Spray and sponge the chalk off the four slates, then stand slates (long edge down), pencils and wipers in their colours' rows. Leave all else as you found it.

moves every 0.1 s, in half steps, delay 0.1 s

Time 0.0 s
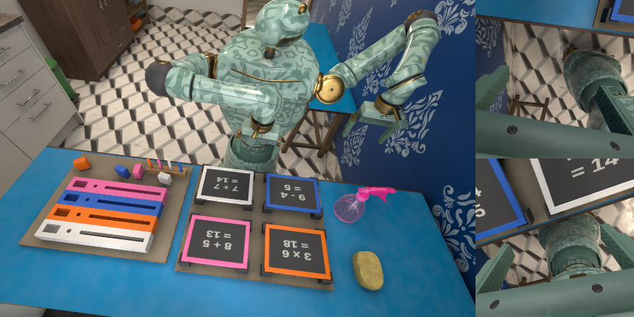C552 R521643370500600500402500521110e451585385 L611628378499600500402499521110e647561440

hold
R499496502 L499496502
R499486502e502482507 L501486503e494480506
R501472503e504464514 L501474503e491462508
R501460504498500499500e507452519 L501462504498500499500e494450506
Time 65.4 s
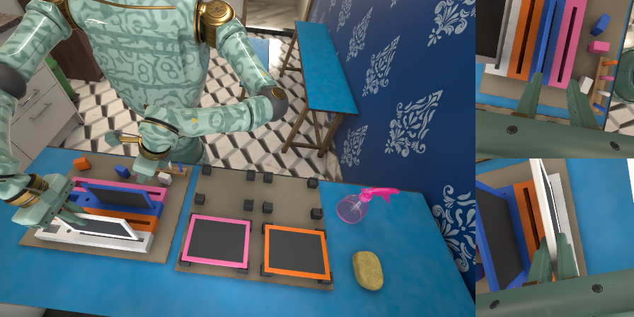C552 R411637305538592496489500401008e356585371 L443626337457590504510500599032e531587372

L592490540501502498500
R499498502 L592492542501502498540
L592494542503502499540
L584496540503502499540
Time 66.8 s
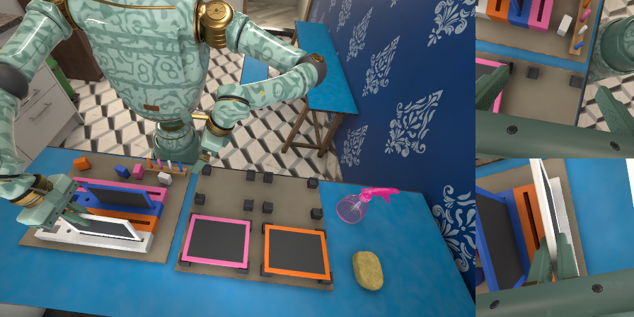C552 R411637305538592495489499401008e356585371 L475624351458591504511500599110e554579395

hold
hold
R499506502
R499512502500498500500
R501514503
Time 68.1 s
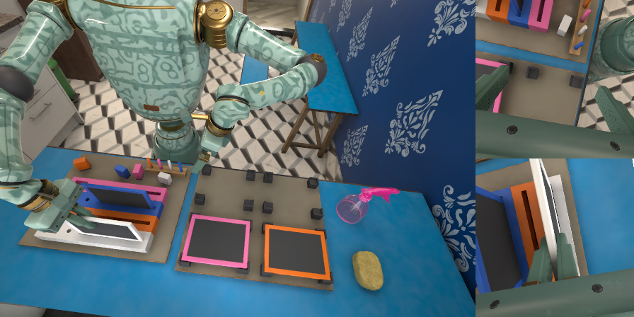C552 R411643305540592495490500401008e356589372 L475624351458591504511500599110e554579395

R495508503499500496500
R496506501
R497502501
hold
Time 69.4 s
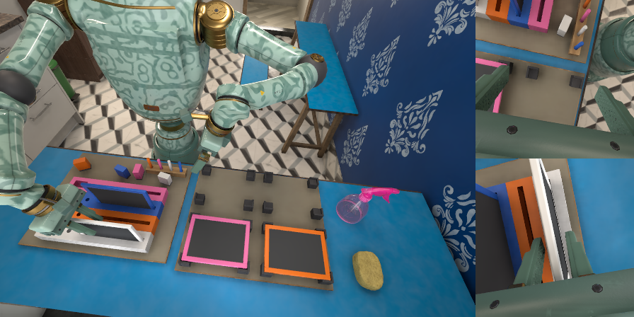C552 R411648305542591495490500401032e356591373 L475624351458591504511500599110e554579395

R497496501
R489476503
R478452503
R466428508
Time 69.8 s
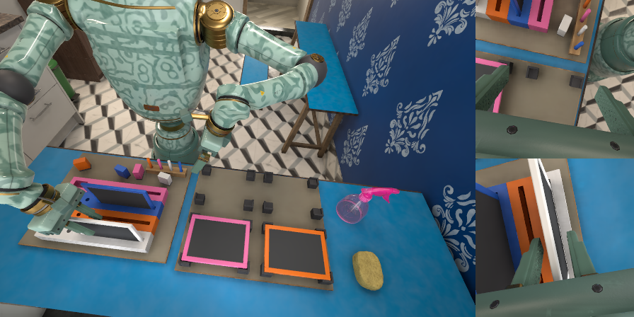C552 R410646305542591495490499401032e355590373 L475624351458591504511500599110e554579395

R455414515
R450422539
R447440567502502501500
R447460588e394484548
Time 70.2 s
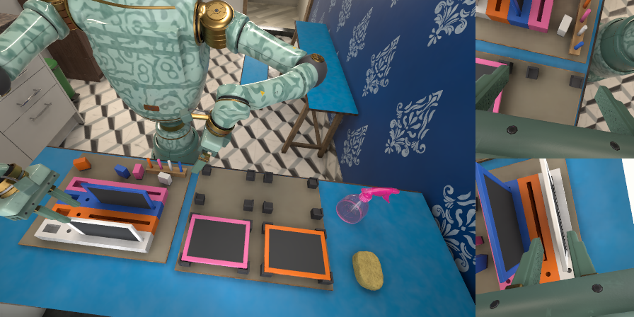C552 R399629311542591494489499401032e336583376 L475624351458591505511500599110e554579395

R448474597
R453484600
R456490604
R458494604
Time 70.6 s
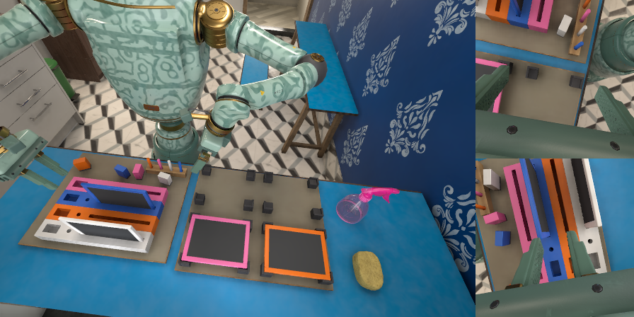C552 R389624328541591494488499401032e319582386 L475624351458591505511500599110e554579395

R460498605503500499540
R464500604503500499540
R468502599503498499540
R475504578502498501540
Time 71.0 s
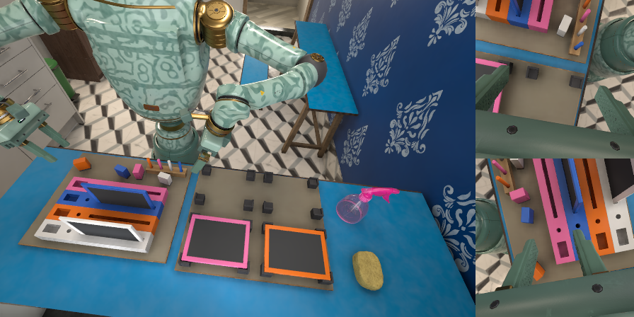C552 R379623353542591494488499401072e301581405 L475624351458591504511500599110e554579395

R485502554502500501539
R493502529
hold
R499500502
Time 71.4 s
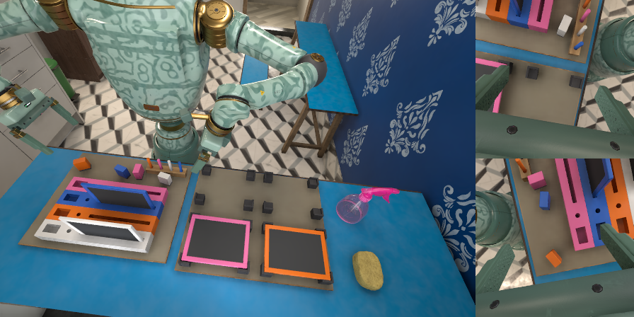C552 R376623363542591494488499401110e298580411 L475624351458591504511500599110e554579395

hold
hold
B500503500
B500509500
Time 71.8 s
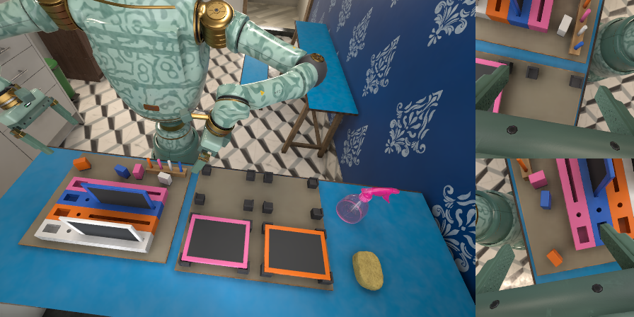C552 R376624363542591495488500401110e298580411 L475624351458591504511500599110e554579395

B500516500
B501523500
B501529500
B501535500
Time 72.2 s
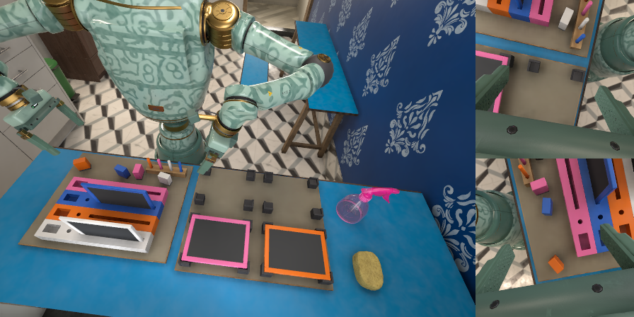C552 R384623362542591495488500401110e307580410 L483624350458591504511500599110e563579394

B500540500
B500545500
B501549500
B501552500
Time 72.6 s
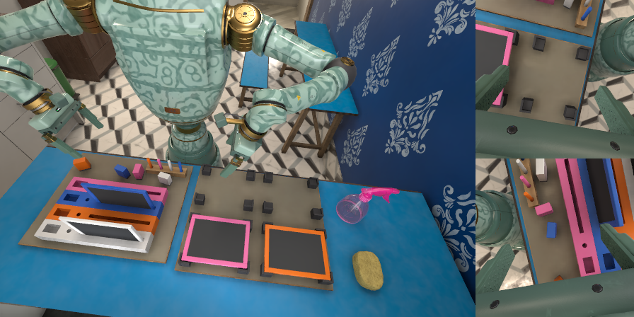C552 R402624360542591495488500401110e326580407 L501624348458591504511500599110e582579391

B501555500
B501557500
B501558500
B501558500
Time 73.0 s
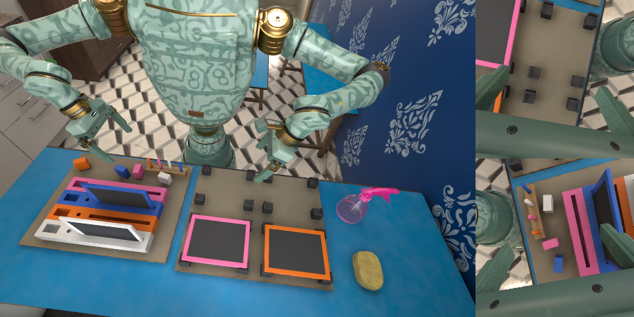C552 R422624357542591495488500401110e344580405 L521624345458591504511500599110e600579389

B501558500
B501558500
B501556500
B501552500
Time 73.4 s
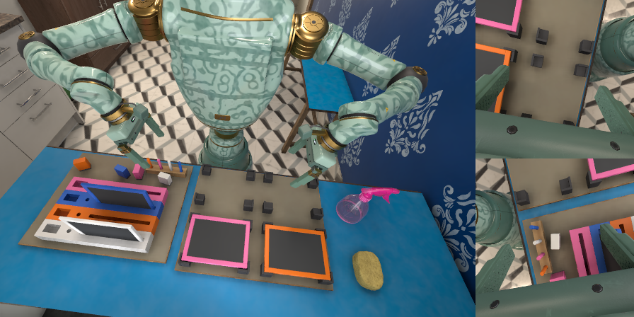C552 R447624353542591495488500401110e369580402 L546624342458591504511500599110e625579386

B501549500
B501545499
B501541499
B501535500
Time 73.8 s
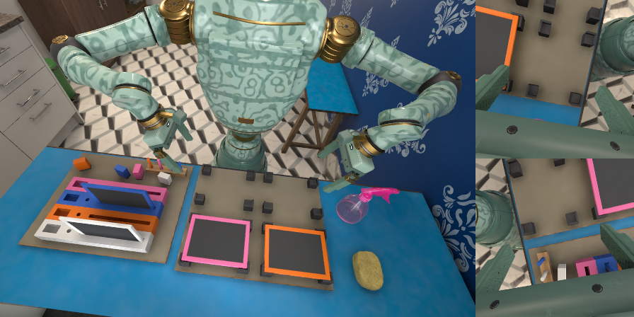C552 R469624350542591495488500401110e390580399 L568624339458591504511500599110e646579383

B500529501
B500523500
B500517500
B500511500
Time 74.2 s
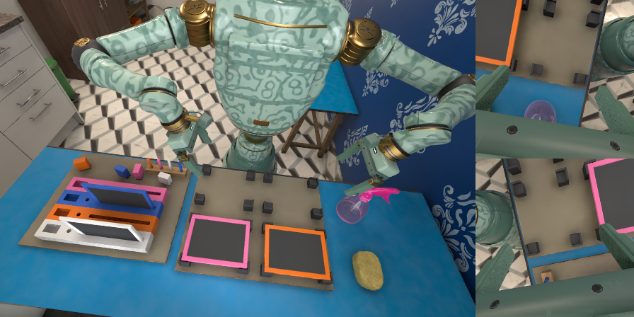C552 R482624349541591495488500401110e403580397 L581624337458591505511500599110e659579381

hold
hold
hold
hold
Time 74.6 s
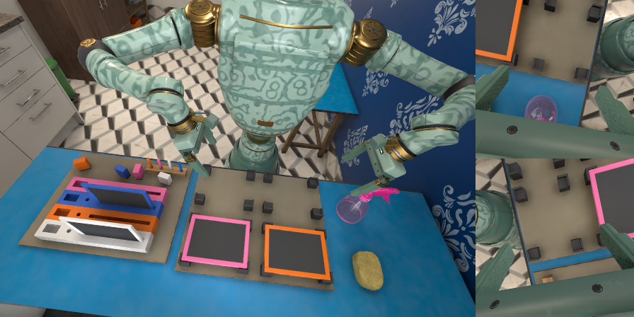C552 R484624348542591495488500401110e406580397 L583624337458591504511500599110e662579381

hold
R507516490485500500500 L482508496491502503500
R512532476469498498500 L459518491479504506500
R517546468454496500500 L437528486466506508500
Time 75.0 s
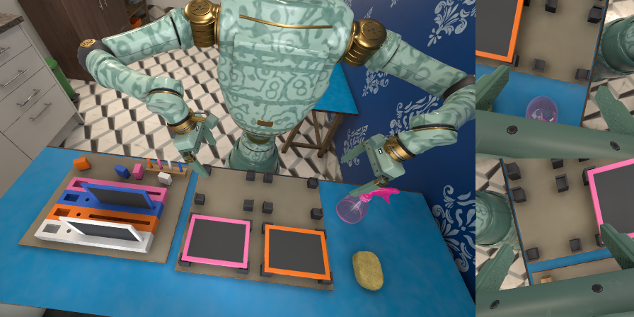C552 R485626347542590488488493401110e406583398 L581625336457590501512505599110e661581380

R522554463442496503500 L426536481455508511500
R523556461435498506500 L427542479448506511500
R521552461434500508500 L436542477444504509500
R516552457434502508500 L447542475444500509500
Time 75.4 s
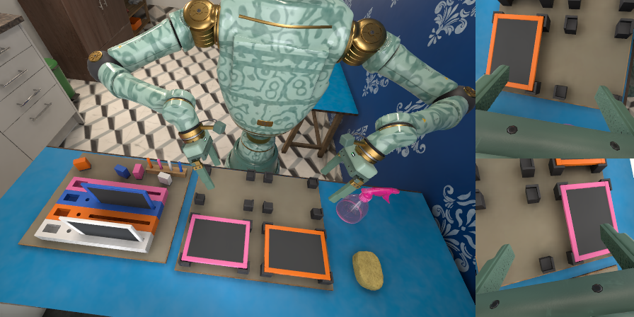C552 R490637339541579454491453412110e407595403 L566633331451583474515538591110e657591378

R513556452434502510500 L457546469443498509500
R509558446436504511500 L467550464443496509500
R503560444439504512500 L475554460443494509500
R500550456451504509500 L483556455444494509500
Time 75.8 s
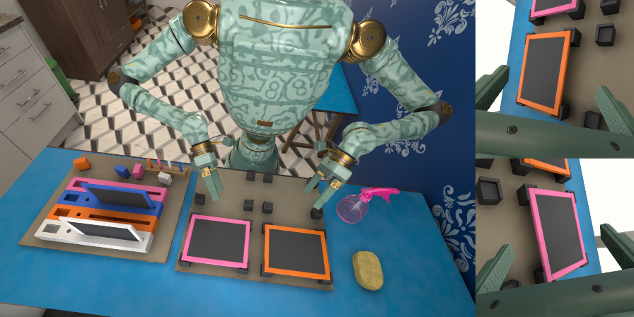C552 R492649327536551422493418443110e415613411 L557643324447562442511572568110e652607384

R498536472467504506500 L488554452451492509500
R500520487482502503500 L493546462462494507500
L497532476475496505500
L499516489487498502500
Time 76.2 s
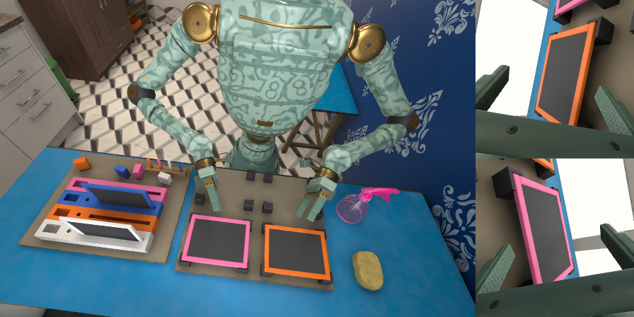C552 R492655321533535412495408462110e420621415 L555654315448538424504590542110e645621393

hold
hold
L501500498
R499500497
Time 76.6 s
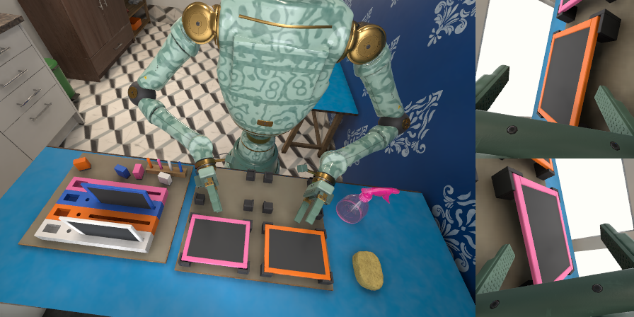C552 R492655322533535412495408462110e420621415 L555655314448535422503592539110e644622394

R498504487 L498506487
R497508472 L496512473500498500500
R495512463 L495514463
R496512461 L494514460
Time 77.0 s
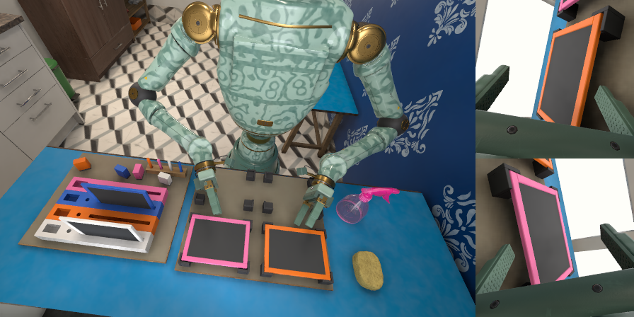C552 R492656318533535412495408462110e421621413 L555656311448535422503592539110e643623393

R496510465498500499500 L494514467
R496506473498500499460 L495510475497500501460
R498502487500500500460 L498504487497500501460
R499498496499500502460 L499496496500500500460
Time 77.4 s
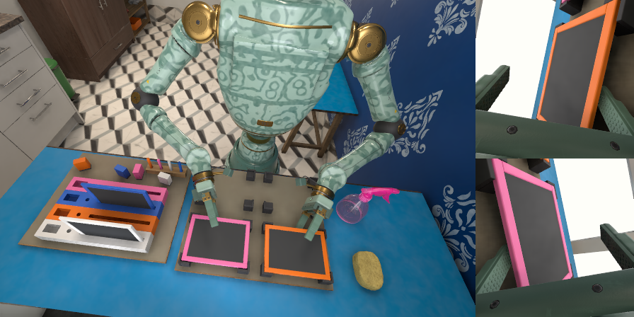C552 R491659311533534412495407463102e424622409 L553659303449534421503592538096e639625389

R498494499499500502460 L500492500500500500460
R500492500500500500460 L500492500500500500460
R500492500500500500466 L500494500500500500471
R500492500 L500492500
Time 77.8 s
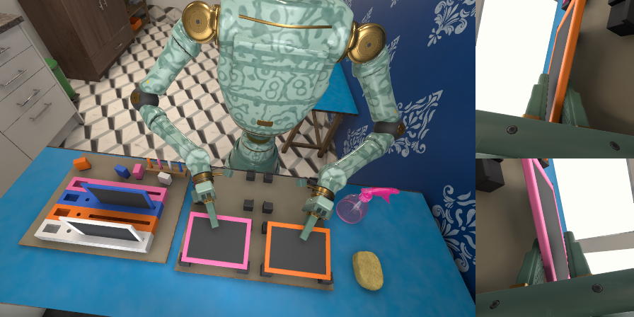C552 R491658310533534412496407463025e423622408 L553658303448534421502592538016e639624388

R499494502500500500500
hold
hold
hold
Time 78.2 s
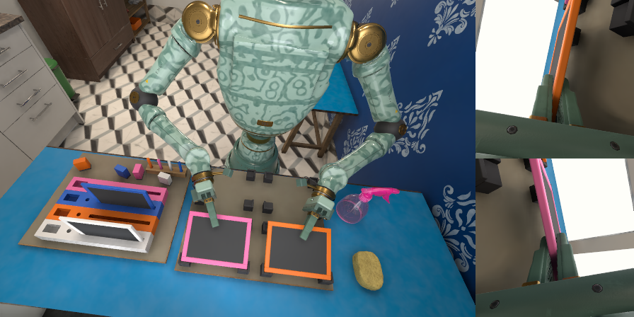C552 R491657310533534412496407462008e423621408 L553658303448534421502592538008e639624388

hold
hold
hold
L499496502
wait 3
R501476503503502499500 L501476504504498499500
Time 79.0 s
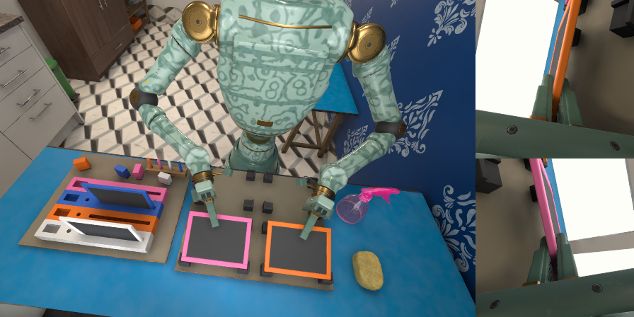C552 R491657310533534412496407462008e423621408 L553657303448534421502592538008e639624388

R499452510509506499500 L503454509511498499500
R495436530526510498500e462444475 L510436526527496496500
R492428550544512495500 L517428545542494493500
R491430567552508494500 L520430561553496492500
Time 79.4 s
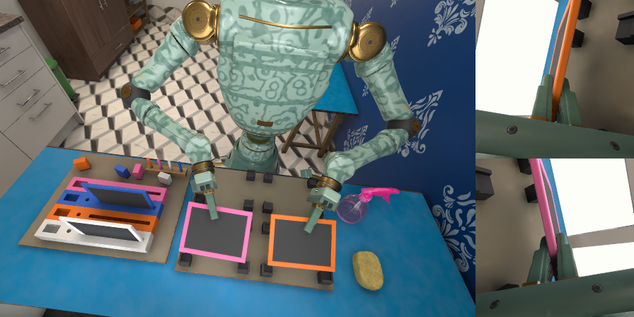C552 R490647315528546416492414450008e419615405 L555647307452547426503586552008e644617383

R491438573557502493500 L522438568556498491500
R491444573557500491500 L522444570557500491500
R492450571558498489500 L522448568559502494500
R491456567559496487500 L522454564558504496500
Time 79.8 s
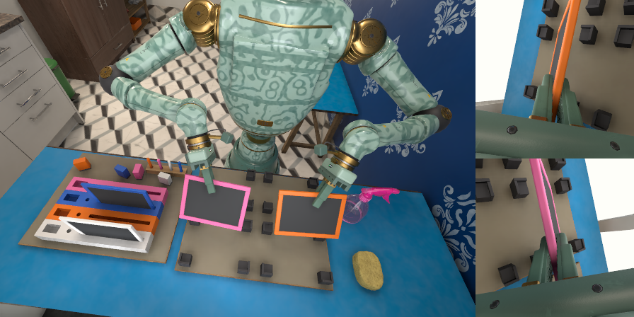C552 R487633332530578446487447416008e409595399 L560634323456578456507552585008e651597374

R490458564559496487500 L520458561558504496500
R492462558557496487500 L520464557556502495500
R494466553553496485500 L517466552554502496500
R495474541540498488500 L512474540542502499500
